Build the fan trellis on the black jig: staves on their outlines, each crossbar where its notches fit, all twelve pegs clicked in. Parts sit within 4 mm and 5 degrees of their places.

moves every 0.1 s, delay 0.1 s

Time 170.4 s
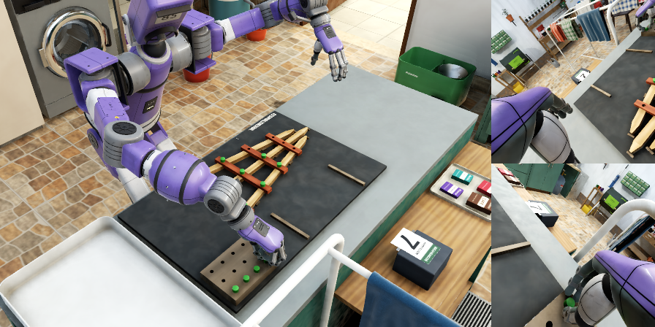C541 R517741434500600500595500468012t515533624i524561625m506560625r490540566e429685474 L565697587500600500445500583096t515512623i521394624m504394625r487393622e522684665

Rt500503500i500496500m500495500
Rt500498500i500496500m500501500
Rt500498500i500496500
Rt500504499i499500500m500497499
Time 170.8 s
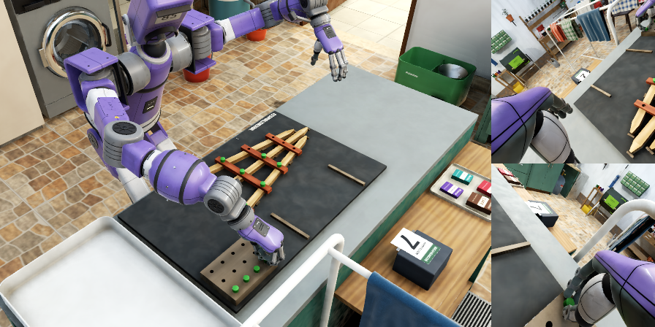C541 R517741434500600500595500468010t515532624i524557625m507558625r490540566e429685474 L565697587500600500445500583096t515512623i521394624m504394625r487393622e522684665

Rt501512497i499497498m499493498r500501498
Rt501513497i499496498m499493498r500500497
R500496500t501513496i499494498m499493497r500500497
R500488500t501513496m500493497r500500497
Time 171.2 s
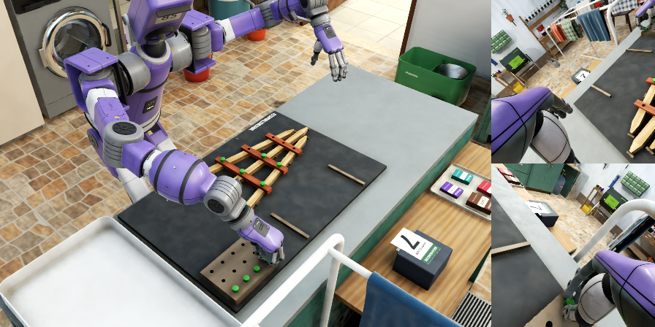C541 R517741434500600500595500468007t515535624i524557625m506557625r490540563e429684474 L565697587500600500445500583096t515512623i521394624m504394625r487393622e522684665

R500479501500499500500i498493498r500500497
R500473505500497500500e498484500
R499477515500496500500r500501497
R497485530500494499500
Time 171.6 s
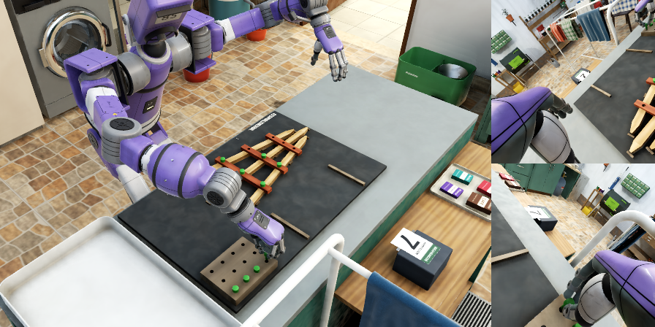C541 R517732435500600499595500470006t515535624i524557625m506556625r490540560e427679474 L565697587500600500445500583096t515512623i521394624m504394625r487393622e522684665

R495494543501493499500
R495497550501492500500t501515495i499493497m500492496r500501498
R495499554501491500500t501517494i499492497m499491496r500501498e481485498
R495500554501491499500t501519493i498491496m499490495
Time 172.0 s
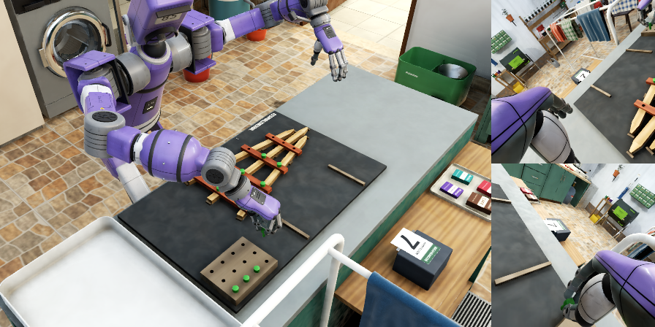C541 R515730454501600500598499481006t515535624i524556625m507556625r490542557e417673472 L565697587500600500445500583096t515512623i521394624m504394625r487393622e522685665

R495501554501492499500r500501499
R495500555500491500500
R495500556501491500500i498492497
R495500556501491500500e501489503
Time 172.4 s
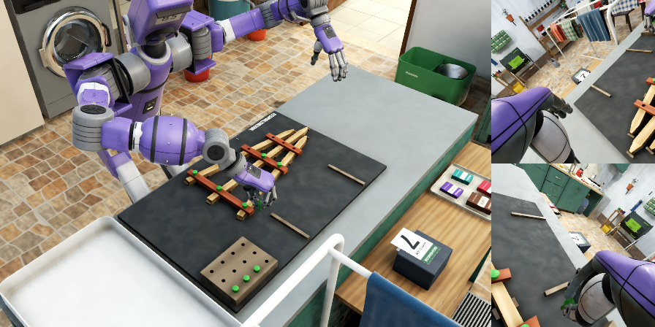C541 R512730477502600500600498493006t515535624i523556625m506556625r490543556e413669472 L565697587500600500445500583096t515512623i521394624m504394625r487393622e522685665

R495501556501491500500e504489504
R495500554501491500500e506491504
R495500553501491499500e508494504
R496499551501492499500e512492506
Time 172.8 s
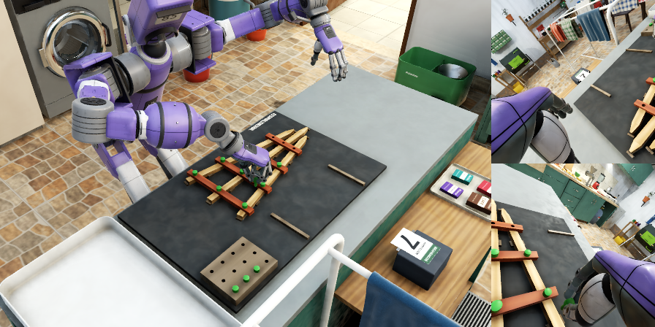C541 R509730500503600501600497506006t515535624i523556625m506556625r490543556e416664473 L565697587500600500445500583096t515512623i521394624m504394625r487393622e522684665

R496501549501492500500
R496501546500493500500
R496500544500493500500t500515495i499493497m500492496
R496500539501493500500t500513496i499494498
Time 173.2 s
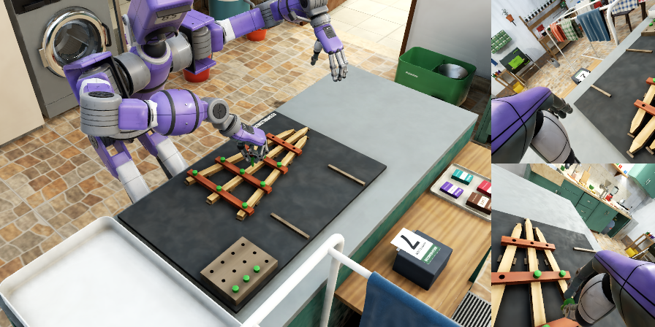C541 R507730521503600501598497517006t515535624i523556625m506556625r490543556e422662476 L565697587500600500445500583096t515512623i521394624m504394625r487393622e522684665

R496500537501494499500t500515495i499493498
R497500534501495499500t500512496i499495498m500493496e515496508
R498500531501495500500e515494509
R498501528501495500500t500513496i499494498
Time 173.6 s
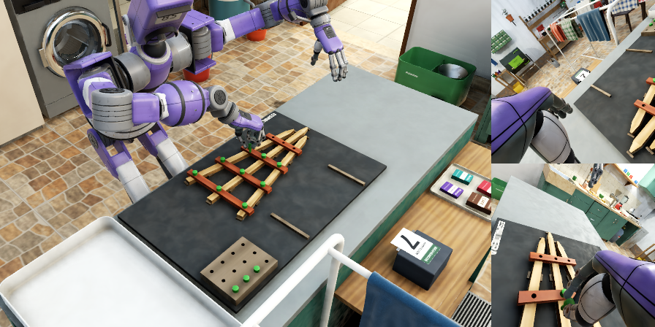C541 R506730536504600502597496525006t514535624i524556625m506556625r490543556e428660480 L565697587500600500445500583096t515512623i521394624m504394625r487393622e522684665

R498504522500496500500m499492496
R498509517500496500500
R498512511i498495498
R499513505501498500500
